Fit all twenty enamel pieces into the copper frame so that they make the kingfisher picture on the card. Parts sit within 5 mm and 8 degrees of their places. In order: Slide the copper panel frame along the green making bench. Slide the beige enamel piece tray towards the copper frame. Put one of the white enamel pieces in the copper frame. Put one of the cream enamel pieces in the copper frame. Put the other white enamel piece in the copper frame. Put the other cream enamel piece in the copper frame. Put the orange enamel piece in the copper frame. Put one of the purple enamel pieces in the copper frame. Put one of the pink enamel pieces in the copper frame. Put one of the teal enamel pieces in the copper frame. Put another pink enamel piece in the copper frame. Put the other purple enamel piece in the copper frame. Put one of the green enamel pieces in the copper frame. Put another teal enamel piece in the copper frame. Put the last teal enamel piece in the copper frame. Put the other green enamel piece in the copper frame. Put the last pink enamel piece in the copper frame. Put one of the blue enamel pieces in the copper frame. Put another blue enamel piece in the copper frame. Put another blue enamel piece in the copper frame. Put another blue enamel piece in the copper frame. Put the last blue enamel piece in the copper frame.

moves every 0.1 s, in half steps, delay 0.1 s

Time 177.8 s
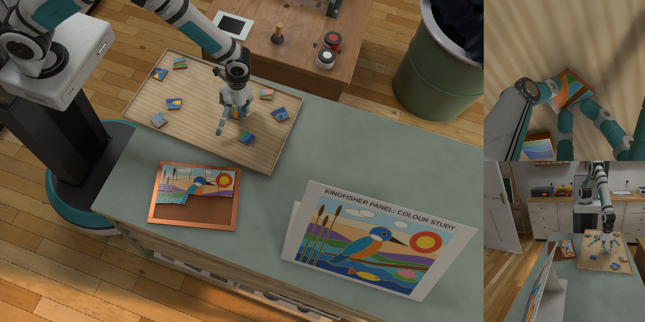C565 R503771428500600500598500481032t500482649i612464629m514524648r485523648l388464629e426641433

hold
hold
R496486499
R495470497
R492466482500508500500
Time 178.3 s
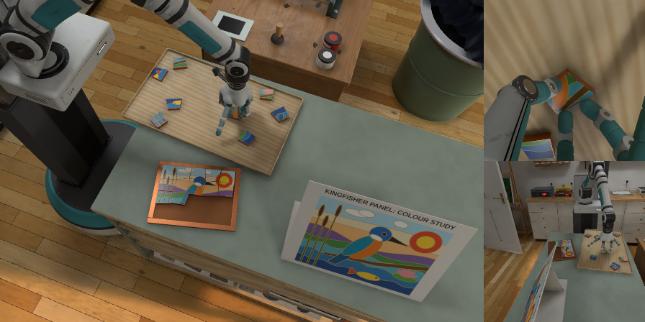C565 R503769428500600500598500481032t500482649i612464629m514524648r485523648l388464629e425639433

R484472461500520500500
R475480432500534500500
R464486407500548500500
R458492388500558500500
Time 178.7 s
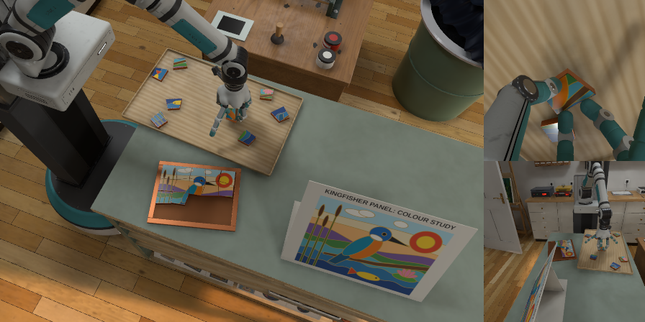C565 R499765417500600500593500462032t500482649i612464629m514524648r485523648l388464629e421636427

R454496378500564500500
R455498377500566500500
R454498378498564500500
R452498378498564500500
